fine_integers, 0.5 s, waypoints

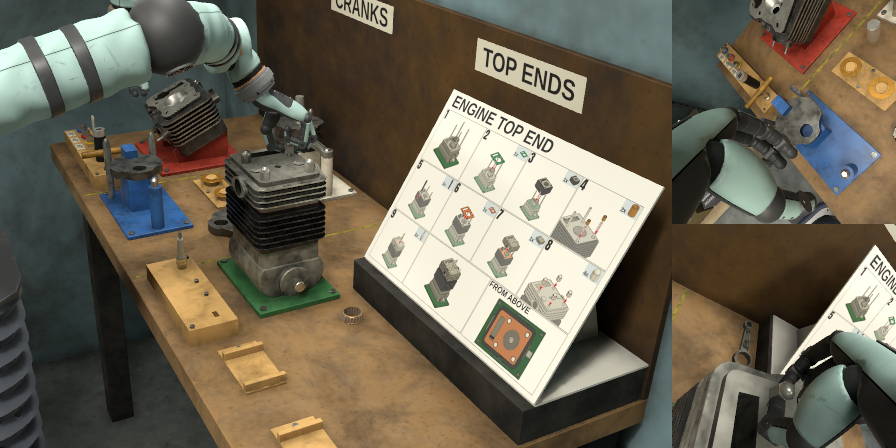R 614 -36 991, -1 1 -100, 88 -48 -1, 3, tips 16 28 90, 15 50 91, 6 37 55. L 455 231 1046, -1 -42 -91, 0 -91 42, 32, tips 13 -16 105, 20 -61 105, 5 -62 105. Base. Camera 96 -1165 1477, 42 79 -44, 89 -46 2
61412,-3605,99108,-26939,-15968,106,322,1559,2757,8988,1536,5011,9122,571,3665,5463,45547,23105,104646,27064,-57,-153,3249,1276,-1642,10486,2030,-6124,10545,512,-6179,10533,0,0,0

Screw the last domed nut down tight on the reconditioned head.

61395,-3671,99165,-30986,-5518,-2,0,1533,3393,8640,1707,4155,8724,572,3768,5286,45550,23071,104660,27096,-59,-81,3255,1239,-1614,10488,2047,-6143,10582,503,-6212,10522,-2,-5,1
